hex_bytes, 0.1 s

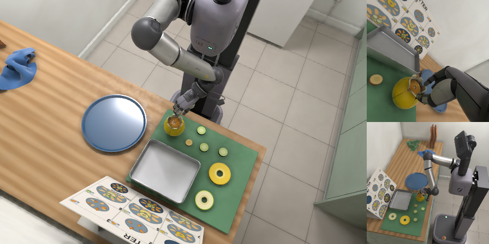R 75 893 449, -20 97 -13, -81 -24 -54, 12, tips 13 22 105, 13 56 105, 5 37 62, -8 34 55. Base. Camera 1016, 9 90 42, 100 -10 0

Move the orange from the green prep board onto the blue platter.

8027DF839800800800EFC80078F8247F387F82480D8008248007F381A800800800
